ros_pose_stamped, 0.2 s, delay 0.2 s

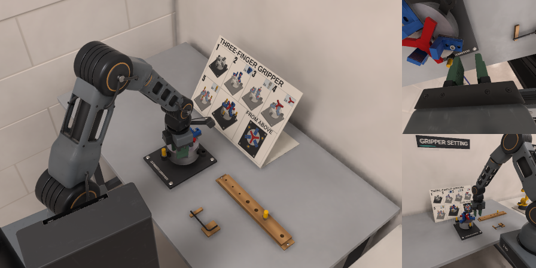R 201 -363 145, 1 0 -100, -100 6 -1, 26. Base. Camera -637 24 1162, 61 -34 -72, -49 -87 -1
pose: {position: {x: 0.2013, y: -0.3630, z: 0.1450}, orientation: {x: -0.687, y: 0.726, z: -0.003, w: 0.003}}
gripper: {position: 0.0265}
base: {forward: 0.0000, left: 0.0000, turn_left: 0.000}

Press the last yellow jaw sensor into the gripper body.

pose: {position: {x: 0.1046, y: -0.4129, z: 0.1233}, orientation: {x: -0.574, y: 0.819, z: 0.000, w: 0.001}}
base: {forward: -0.0001, left: 0.0000, turn_left: 0.000}
